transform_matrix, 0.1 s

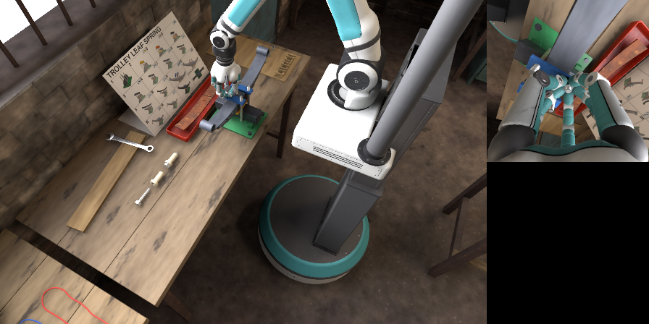R 485 36 1017, 0 0 -100, 93 -38 0, 13, tips 0 -16 145, 15 -4 145, 10 11 145, -7 12 144, -13 -3 145. Base. Camera 33 795 1923, 24 -47 -85, -89 -45 0
matrix: 0.379 0.925 0.003 0.485 0.925 -0.379 -0.005 0.036 -0.003 0.004 -1.000 1.017; gripper: 0.013; thumb: 0.000 -0.016 0.145; index: 0.015 -0.004 0.145; middle: 0.010 0.011 0.145; ring: -0.007 0.012 0.144; little: -0.013 -0.003 0.145
base: 0.000 0.000 0.000

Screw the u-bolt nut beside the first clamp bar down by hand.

matrix: 0.646 0.763 0.000 0.484 0.763 -0.646 0.003 0.036 0.002 -0.002 -1.000 1.018; gripper: 0.000; thumb: 0.000 -0.009 0.141; index: 0.003 0.001 0.138; middle: 0.000 0.004 0.138; ring: -0.004 0.001 0.138; little: -0.001 -0.007 0.138
